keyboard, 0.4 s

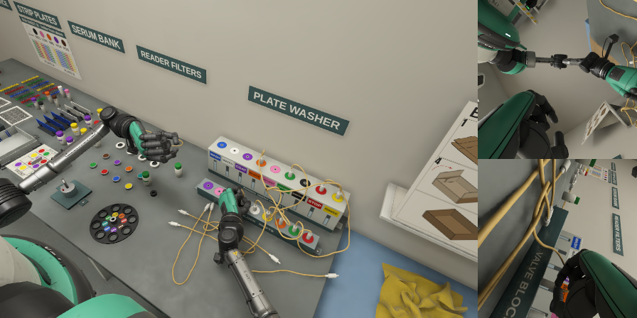R 64 686 520, 65 32 68, -71 -5 70, 0, tips 16 38 106, 19 52 108, 7 45 62, -10 42 56, -22 42 51. L -122 475 517, 99 -10 4, -4 0 100, 6, tips 17 -32 106, 18 -62 108, 6 -44 74, -10 -40 66, -21 -39 59. Base. Camera 754, 5 70 71, 100 -7 0

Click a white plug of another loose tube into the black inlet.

R> a2 r9 w3 L> x1
